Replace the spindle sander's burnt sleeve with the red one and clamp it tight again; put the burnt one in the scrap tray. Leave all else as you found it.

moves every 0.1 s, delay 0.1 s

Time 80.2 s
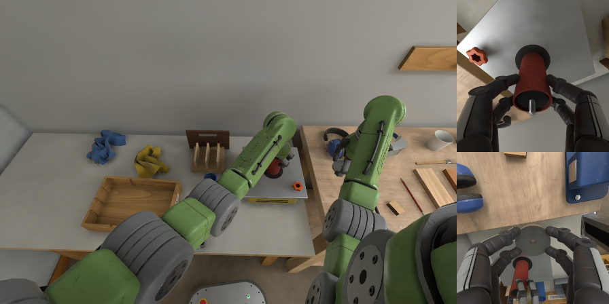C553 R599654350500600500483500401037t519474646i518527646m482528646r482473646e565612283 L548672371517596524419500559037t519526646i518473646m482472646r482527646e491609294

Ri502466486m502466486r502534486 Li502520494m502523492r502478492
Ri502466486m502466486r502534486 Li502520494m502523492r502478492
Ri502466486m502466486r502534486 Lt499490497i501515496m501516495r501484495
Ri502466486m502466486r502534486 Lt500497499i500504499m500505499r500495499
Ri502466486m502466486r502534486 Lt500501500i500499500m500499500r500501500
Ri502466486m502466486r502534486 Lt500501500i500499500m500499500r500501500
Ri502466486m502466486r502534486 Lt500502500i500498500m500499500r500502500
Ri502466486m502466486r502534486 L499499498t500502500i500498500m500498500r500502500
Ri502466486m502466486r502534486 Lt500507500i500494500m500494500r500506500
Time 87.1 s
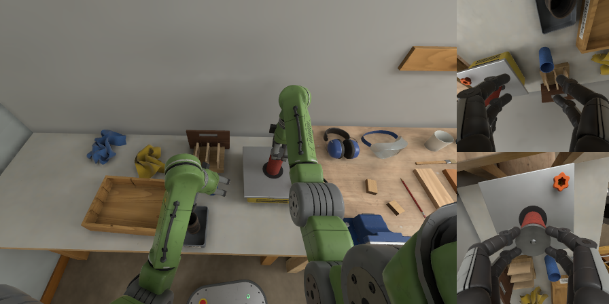C553 R549663373500600499483500401037t519474646i518527646m482528646r482473646e548611296 L486654334515590542406500534072t519544646i518456646m482456646r482544646e455644250

R500503498i502466486m502466486r502533486
Ri502466486m502466486r502534486
R499499499i502466486m502466486r502534486
Ri502466486m502466486r502534486
Rt500513496i501480494m501480494r501520494
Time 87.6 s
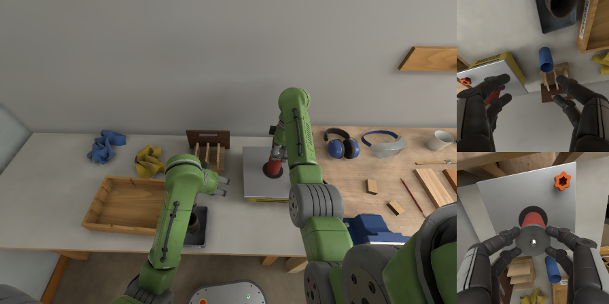C553 R549664372500600500483500401037t519474646i518527646m482528646r482473646e548612296 L486654334515590542406500534072t519544646i518456646m482456646r482544646e455644250

Rt500501500i500498500m500498500r500502500
Rt500499500i500501500m500501500r500499500
Rt499499500i500501500m500501500r500499500
Rt499498500i500501500m500501500r500499500
Rt500498500i500502500m500502500r500498500
Rt500492500i500508500m500508500r500492500
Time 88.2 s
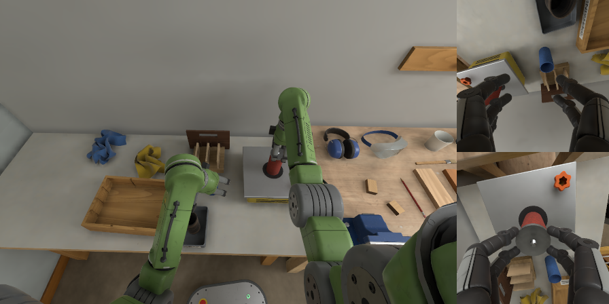C553 R549664373500600500483500401043t518471646i518530646m482531646r482470647e548612296 L486654334515590542406500534072t519544646i518456646m482456646r482544646e455644250

Rt500486500i500514500m500514500r500485500
Rt500489500i500511500m500511500r500489500
Ri500506500m500506500r500494500
Rm500501500
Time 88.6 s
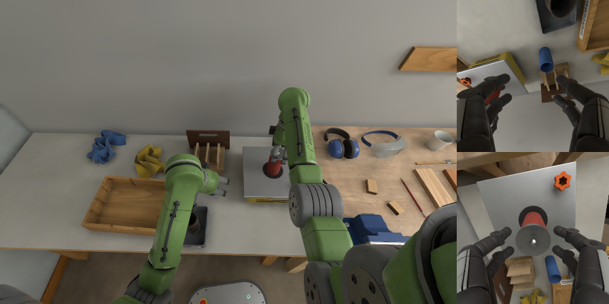C553 R549664373500600500483500401067t519458646i518542646m482542646r482458647e548612296 L486654334515590542406500534072t519544646i518456646m482456646r482544646e455644250

hold
R500494498
R500483498
R504475494
R513473485
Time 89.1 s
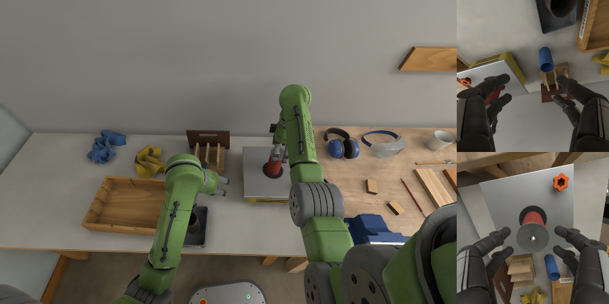C553 R549660372500600500483500401068t519458646i518542646m482542646r482458647e548610296 L486654334515590542406500534072t519544646i518456646m482456646r482544646e455644249

R524479474
R532489466500501500500
R535500463
R535509462499501500500
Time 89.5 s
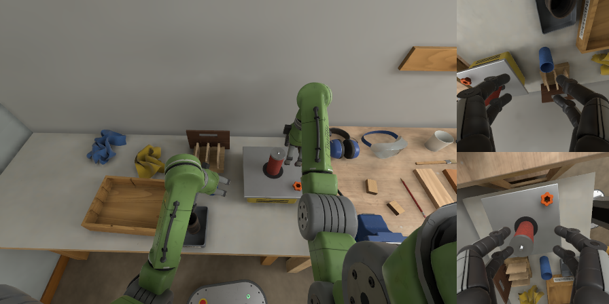C553 R560653361500600501482501402068t519458646i518542646m482542646r482458647e551609288 L486654334515590542406500535072t519544646i518456646m482456646r482544646e455644249

R530520468
R519534479499501500500
R509542489
R503541496499501499500e500524495
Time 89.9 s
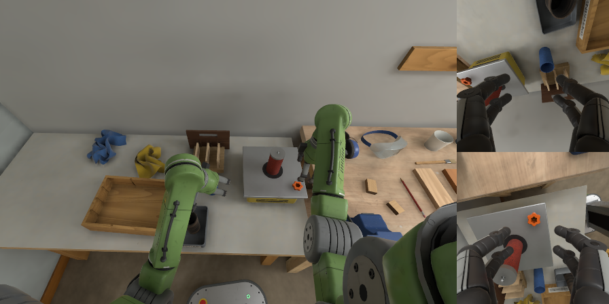C553 R570664351500600500481500402068t519458646i518542646m482542646r482458647e554615278 L486654334515590542406500534072t519544646i518456646m482456646r482544646e454644250

R500535498 L499500499e500500500
R499527499
R500517498
R500508498
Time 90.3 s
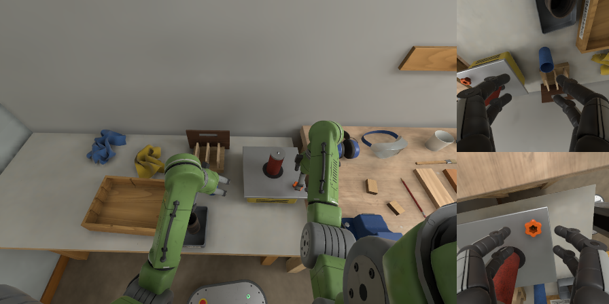C553 R571677350500600499481499402068t519458646i518542646m482542646r482458647e554622276 L486654334515590541406500534072t519544646i518456646m482456646r482544646e455644249

hold
hold
R499499499
hold
R499500499t500502500i500498500m500498500r500502500
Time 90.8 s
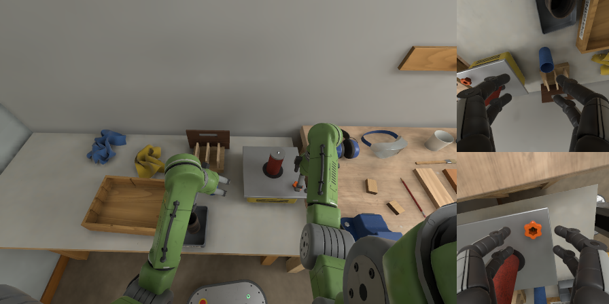C553 R571678350500600499481499402068t519458646i518542646m482542646r482458647e554623276 L486654334515590542406500534072t519544646i518456646m482456646r482544646e455644250

R500507499t500508500i500492500m500492500r500508500
R500515498
R500519498t500507500i500490499m500490499r500510499
R500518499t500501500i500499500m500499500r500501500
